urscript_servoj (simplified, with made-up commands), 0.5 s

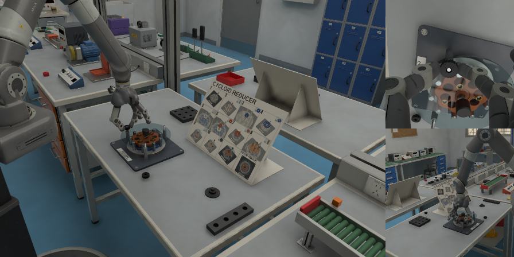R joints -16 37 -27 122 27 33 -32, 502 -56 98, 0 0 -100, 97 -24 0, 24, tips 0 -26 175, 30 96 175, 0 22 177, -30 96 176. Torso joints 832. Base. Camera -371 -853 722, 77 41 -48, 48 -88 2
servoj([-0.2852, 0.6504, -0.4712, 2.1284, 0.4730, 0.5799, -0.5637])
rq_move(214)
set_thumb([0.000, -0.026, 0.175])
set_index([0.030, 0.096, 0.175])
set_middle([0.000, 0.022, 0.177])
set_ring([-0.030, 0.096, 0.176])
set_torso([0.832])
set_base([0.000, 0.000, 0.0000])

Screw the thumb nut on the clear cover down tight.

servoj([-0.3534, 0.6764, -0.5502, 2.1250, 0.5465, 0.6143, -0.3661])
rq_move(204)
set_thumb([0.000, -0.029, 0.175])
set_index([0.030, 0.099, 0.175])
set_middle([0.000, 0.025, 0.177])
set_ring([-0.030, 0.097, 0.175])
set_base([0.000, 0.000, -0.0003])
